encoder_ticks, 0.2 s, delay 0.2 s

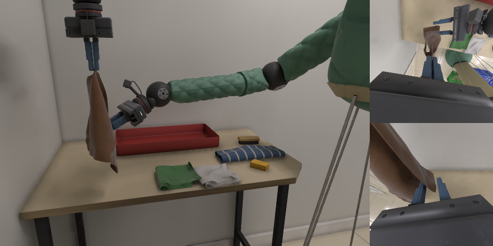R joints 55 8 -84 86 68 -24 -14, 696 384 177, 12 90 -43, 99 -14 0, 28. L joints 77 73 -78 119 86 -91 18, 644 424 372, 0 0 -100, -47 -88 0, 3. Torso joints 865. Base. Camera -55 697 417, 73 -62 -28, -65 -76 0
2676,2144,1094,3030,2820,1779,1892,28,2923,2881,1159,3407,3028,1013,2248,3,865,0,0,2048

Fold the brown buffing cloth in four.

2676,2143,1094,3029,2821,1780,1891,14,2923,2882,1159,3407,3028,1013,2248,5,865,0,0,2048
